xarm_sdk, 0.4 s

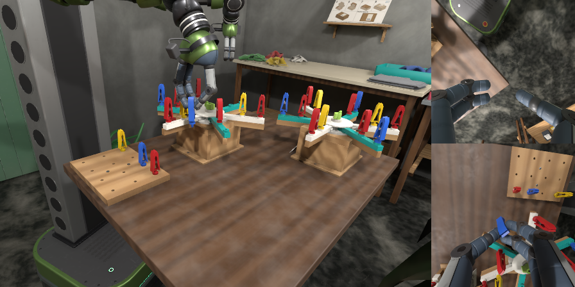R 461 -81 179, -7 -3 -100, -99 12 6, 0, tips 0 -10 144, 12 12 147, -12 2 144. L 303 441 206, 0 0 -100, -47 88 0, 37, tips 0 28 130, 12 -27 131, -12 -26 131. Base. Camera 770 -590 354, -40 82 -42, 89 46 5
right.set_servo_cartesian([461.1, -80.6, 179.0, 176.4, -2.2, -96.8])
right.set_gripper_position(0)
right.move_thumb(0.0, -10.0, 144.1)
right.move_index(11.5, 12.3, 147.0)
right.move_middle(-11.5, 1.9, 143.9)
left.set_servo_cartesian([303.3, 440.7, 205.8, 179.9, -0.1, -152.2])
left.set_gripper_position(252)
left.move_thumb(0.0, 27.9, 129.6)
left.move_index(11.5, -26.9, 130.9)
left.move_middle(-11.5, -26.5, 130.9)
base.move(0.0, 0.0, 0.0)

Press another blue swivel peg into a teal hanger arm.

right.set_servo_cartesian([519.4, -22.4, 182.8, 175.2, -2.7, -81.1])
right.move_thumb(0.0, -3.9, 141.8)
right.move_index(11.5, 0.4, 142.0)
right.move_middle(-11.5, 1.2, 143.5)
left.set_servo_cartesian([303.3, 440.7, 205.8, 180.0, -0.1, -152.2])
left.set_gripper_position(254)
left.move_thumb(0.0, 27.7, 129.7)
left.move_index(11.5, -27.2, 130.8)
left.move_middle(-11.5, -26.5, 130.8)
base.move(0.0, -0.1, 0.0)
